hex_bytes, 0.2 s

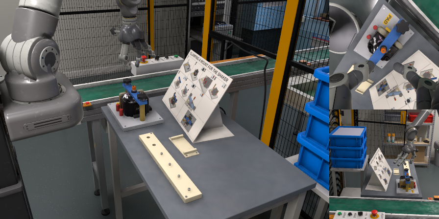R -136 435 1262, 3 100 0, 50 -2 87, 39, tips 0 -32 176, 30 124 158, 0 30 178, -30 122 159. Camera 1489, 0 46 89, 100 -1 0

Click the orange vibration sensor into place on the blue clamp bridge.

7FC80779A8178357F4BCB8007F27FF800800800800800800800800800
